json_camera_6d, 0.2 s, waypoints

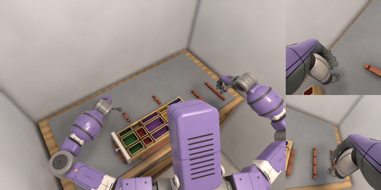R 426 -26 1052, 0 58 81, -9 -81 58, 16, tips 14 34 124, 21 67 125, 4 62 125, -10 40 66. L -198 78 1133, -2 53 85, 15 84 -52, 17, tips 15 -31 124, 24 -63 125, 6 -62 126, -10 -40 66. Base. Camera 1104, 0 -58 -81
{"right": {"position": [0.426, -0.026, 1.052], "rotation": [-0.996, 0.073, -0.051, -0.089, -0.810, 0.580], "gripper": 0.016, "thumb": [0.014, 0.034, 0.124], "index": [0.021, 0.067, 0.125], "middle": [0.004, 0.062, 0.125], "ring": [-0.010, 0.040, 0.066]}, "left": {"position": [-0.198, 0.078, 1.133], "rotation": [0.988, -0.122, 0.096, 0.154, 0.838, -0.523], "gripper": 0.017, "thumb": [0.015, -0.031, 0.124], "index": [0.024, -0.063, 0.125], "middle": [0.006, -0.062, 0.126], "ring": [-0.010, -0.040, 0.066]}, "base": [0.000, 0.000, 0.000]}

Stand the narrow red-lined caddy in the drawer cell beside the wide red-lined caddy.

{"right": {"position": [0.426, -0.026, 1.052], "rotation": [-0.996, 0.073, -0.051, -0.089, -0.810, 0.579], "gripper": 0.016, "thumb": [0.014, 0.034, 0.124], "index": [0.021, 0.067, 0.125], "middle": [0.004, 0.062, 0.125], "ring": [-0.010, 0.040, 0.066]}, "left": {"position": [-0.274, 0.073, 1.135], "rotation": [0.993, -0.096, 0.073, 0.120, 0.823, -0.556], "gripper": 0.017, "thumb": [0.015, -0.031, 0.125], "index": [0.024, -0.063, 0.125], "middle": [0.006, -0.063, 0.126], "ring": [-0.010, -0.040, 0.067]}, "base": [0.000, 0.000, 0.000]}
